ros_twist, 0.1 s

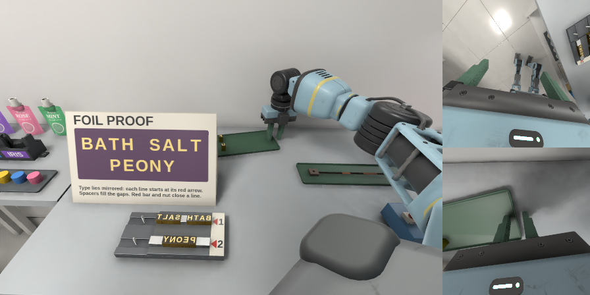R 552 -606 816, 1 1 -100, -49 -87 -1, 26. L 380 209 1106, -1 0 -100, 0 -100 0, 110. Base. Head -40 38. Camera 204 -56 1247, 60 -51 -61, -64 -76 0

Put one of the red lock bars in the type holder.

right_twist: {linear: {x: -0.001, y: 0.014, z: 0.030}, angular: {x: 0.00, y: 0.00, z: 0.00}}
right_gripper: {position: 0.026}
left_twist: {linear: {x: 0.000, y: 0.000, z: 0.000}, angular: {x: 0.00, y: 0.00, z: 0.00}}
left_gripper: {position: 0.110}
cmd_vel: {linear: {x: 0.000, y: 0.000}, angular: {z: 0.00}}
head: {pan: 0.00, tilt: 0.00}
